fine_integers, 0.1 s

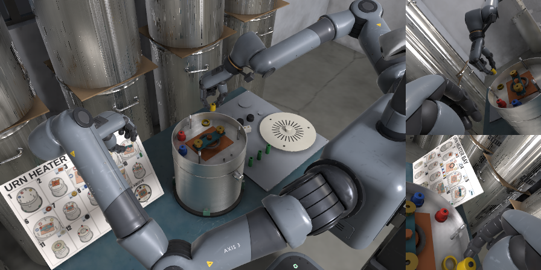R 546 38 303, -1 0 -100, 68 73 -1, 5, tips 16 31 123, 25 59 124, 6 45 63, -13 42 57. L 523 368 372, 10 -33 -94, -26 90 -35, 20, tips 17 -29 123, 25 -65 125, 6 -65 124, -14 -66 121. Base. Camera -51 624 991, 52 -48 -70, -67 -74 0
54624,3788,30281,-11533,-29167,112,505,1567,3055,12290,2461,5929,12439,560,4491,6346,-1348,4205,5660,52313,36793,37223,-4328,30120,-5365,1971,1676,-2852,12334,2513,-6491,12488,560,-6454,12440,-1424,-6554,12111,0,0,0

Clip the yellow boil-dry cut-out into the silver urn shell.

55482,5768,27762,-12304,-28881,-14,0,2015,4771,11777,2361,4226,11738,560,4499,6346,-1327,4132,5728,52307,36707,37269,-4326,30121,-5363,2006,1662,-2769,12380,2470,-6482,12512,560,-6472,12447,-1459,-6545,12115,1,0,-4
